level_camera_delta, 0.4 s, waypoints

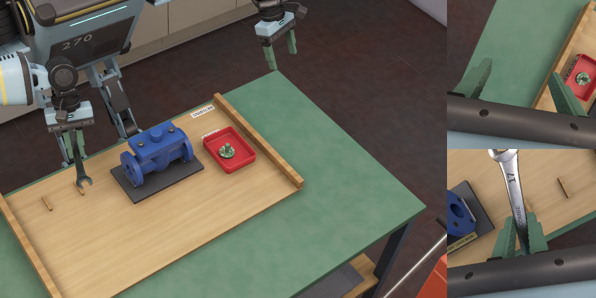R -304 1205 1020, 12 92 -38, -95 -1 -31, 17. L 224 1115 1309, 31 92 -25, -65 1 -76, 80. Base. Camera 1341, 4 75 66, 100 -5 0

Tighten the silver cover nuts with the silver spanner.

R511473517501450500483 L500500500 B500500500
